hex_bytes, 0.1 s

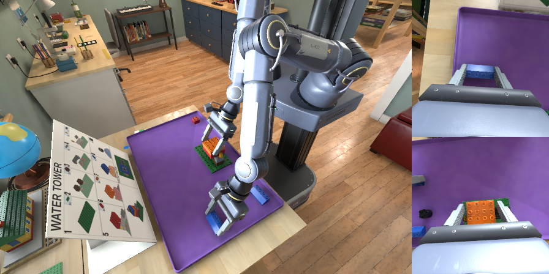R -20 536 522, -48 84 -25, -48 -1 88, 76. L -13 601 258, -46 85 -24, -47 0 88, 63. Base. Camera 625, -5 69 73, 100 7 0

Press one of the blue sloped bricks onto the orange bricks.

8008008008008008004E8800800800800800800886800800800
